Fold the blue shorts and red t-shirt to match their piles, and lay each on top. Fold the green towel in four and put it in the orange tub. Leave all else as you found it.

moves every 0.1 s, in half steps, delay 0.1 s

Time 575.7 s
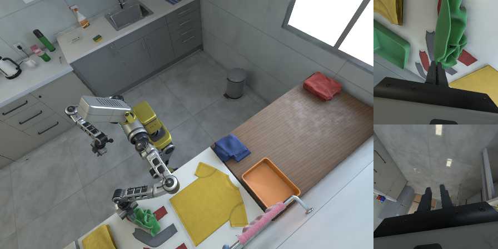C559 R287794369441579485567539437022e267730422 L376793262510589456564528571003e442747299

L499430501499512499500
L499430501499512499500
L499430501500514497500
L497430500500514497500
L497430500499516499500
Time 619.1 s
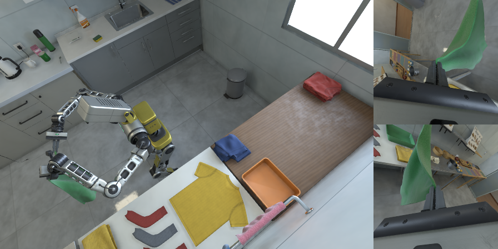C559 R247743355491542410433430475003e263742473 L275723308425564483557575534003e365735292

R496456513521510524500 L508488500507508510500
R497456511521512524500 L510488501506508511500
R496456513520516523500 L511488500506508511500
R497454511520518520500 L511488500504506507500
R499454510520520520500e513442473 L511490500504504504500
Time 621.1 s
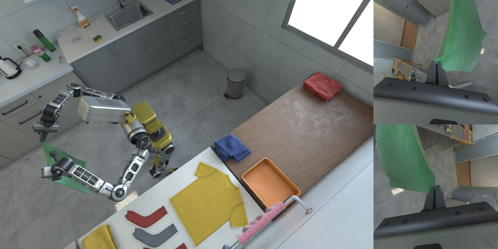C559 R246716362443561445449421466003e269713457 L282716309417556495551578535003e372738289

hold
hold
hold
hold
hold
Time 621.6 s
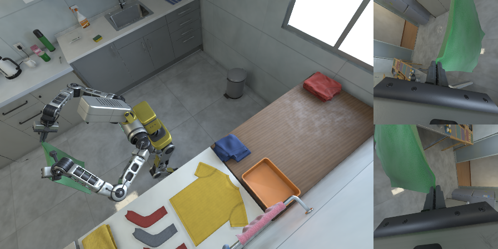C559 R246716362443561445449421466003e269713457 L282716309417556495551578535003e372738289

hold
hold
hold
hold
hold
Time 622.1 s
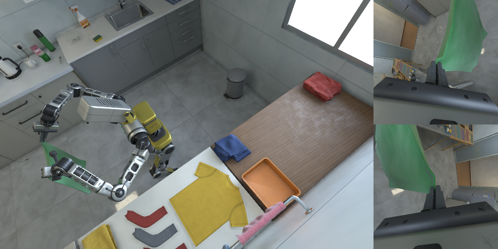C559 R246716362443561445449421466003e269713457 L282716309417556495551578535003e372738289

hold
hold
hold
hold
hold
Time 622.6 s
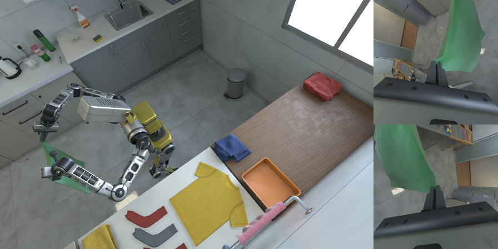C559 R246716362443561445449421466003e269713457 L282716309417556495551578535003e372738289

R511498508500500503500 L511496506499500501500
R523494517499500504500 L524494516497500503500
R534490525496500504500 L534490523497500506500
R538490527497500503500 L538488527497500506500
R541490527499500504500 L542488528496500504500
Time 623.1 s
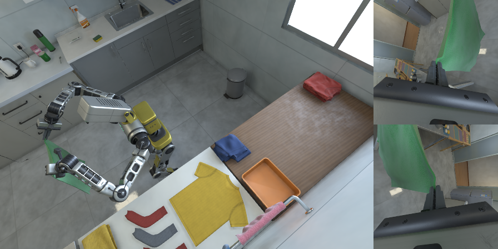C559 R251715366442558444451419467003e269713460 L287715313416554494549580533003e374738288

R542488528497498506500 L545488528496500504500
R541488530496498504500 L542488528497500506500
R537490528497500503500 L537490525497500506500
R530492521499500504500 L530492521497500503500
R521494516 L523496514499500501500e516490499
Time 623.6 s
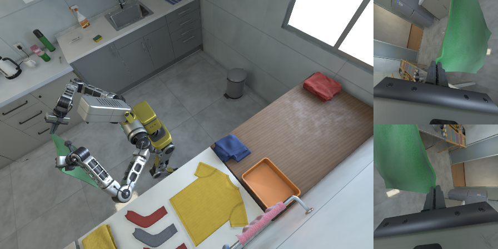C559 R262712373440554442455416469003e271712466 L298712320414550493545584531003e379737287

R511498508 L511498508499500501500
R506500503500500500500 L504498504
L500500500
hold
hold
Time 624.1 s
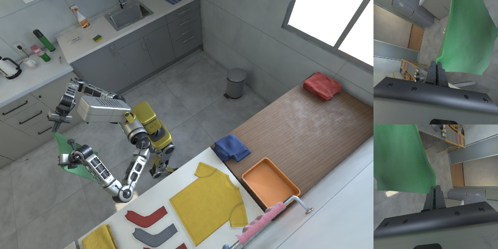C559 R264712375439554442455416469003e272711468 L300712322413549492545584530003e381735287

B499500500
B496500500
B492500500
B487500500
B482500500
